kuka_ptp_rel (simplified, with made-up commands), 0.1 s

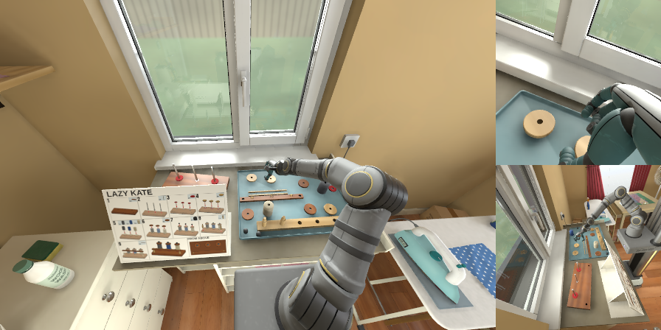R joints 45 42 46 104 -13 7 11, 585 34 108, 7 45 -89, 99 -12 2, 28, tips 13 12 91, 13 67 91, 5 37 62. Torso joints 588. Base. Camera 22 153 716, 72 -5 -69, -6 -100 0

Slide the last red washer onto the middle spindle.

PTP_REL {A1 4.43, A2 1.23, A3 2.43, A4 -0.78, A5 -2.90, A6 2.24, A7 0.64}
GRIP(27.9)
